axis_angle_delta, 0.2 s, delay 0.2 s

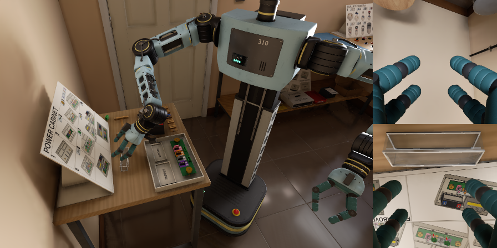R 567 -288 79, 48 -49 -73, 72 70 0, 66, tips 18 -42 132, 19 40 132, -19 40 132, -19 -40 132. L 422 411 151, 76 -13 -64, 17 99 0, 30, tips 19 23 131, 19 -23 131, -19 -24 131, -19 23 131. Base. Camera 920 290 733, -62 -45 -64, -60 80 2

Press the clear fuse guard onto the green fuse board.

right position: 0.0 -0.2 -2.1; rotation: 0.57 -0.58 0.58 0.1; gripper: 11.2; thumb: 0.0 -2.3 0.0; index: 0.0 2.7 0.0; middle: 0.0 2.6 -0.1; ring: 0.0 -2.6 -0.1
left position: 0.0 0.0 0.0; rotation: 0.06 1.00 -0.02 0.1; gripper: 3.0; thumb: 0.0 0.0 0.0; index: 0.0 0.0 0.0; middle: 0.0 0.0 0.0; ring: 0.0 0.0 0.0
base: 0.0 0.0 0.0
